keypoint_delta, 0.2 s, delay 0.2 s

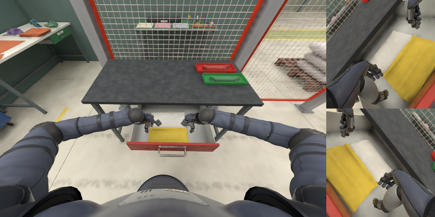R 161 613 325, 7 98 -20, -30 21 93, 40, tips 15 19 124, 21 75 125, 4 74 125, -13 75 122, -28 77 109. L -88 612 325, -6 98 -20, -31 -21 -93, 41, tips 15 -19 124, 21 -74 125, 4 -75 125, -13 -75 122, -28 -76 109. Base. Head 0 52. Camera 1431, 0 79 62, 100 0 0

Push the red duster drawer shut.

R517476473484515540493496525t500505500i500494500m500493500r500492500l500494500 L482467491504509513507500523t500500500m500499500r500500500l500500500 B500500500
